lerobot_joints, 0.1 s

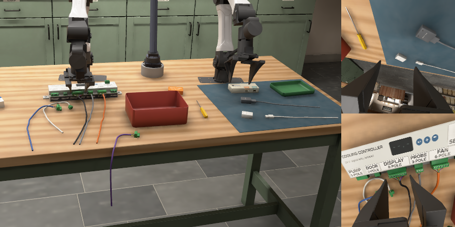R joints 1 8 112 63 91 -8, 302 -306 52, -6 -1 -100, -15 99 0, 51. L joints -5 -20 127 43 84 0, 327 304 107, 51 -6 -86, -3 100 -9, 75. Camera 1971 -198 762, -89 13 -43, 12 99 6
{"right_j1.pos": 0.6, "right_j2.pos": 8.2, "right_j3.pos": 112.4, "right_j4.pos": 62.6, "right_j5.pos": 90.7, "right_j6.pos": -8.2, "right_grip.pos": 68, "left_j1.pos": -4.7, "left_j2.pos": -20.2, "left_j3.pos": 127.1, "left_j4.pos": 42.5, "left_j5.pos": 84.0, "left_j6.pos": 0.1, "left_grip.pos": 100}

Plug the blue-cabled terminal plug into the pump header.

{"right_j1.pos": -1.5, "right_j2.pos": 7.1, "right_j3.pos": 110.1, "right_j4.pos": 63.5, "right_j5.pos": 90.1, "right_j6.pos": -3.9, "right_grip.pos": 68, "left_j1.pos": -4.7, "left_j2.pos": -20.2, "left_j3.pos": 127.1, "left_j4.pos": 42.5, "left_j5.pos": 84.0, "left_j6.pos": 0.1, "left_grip.pos": 100}
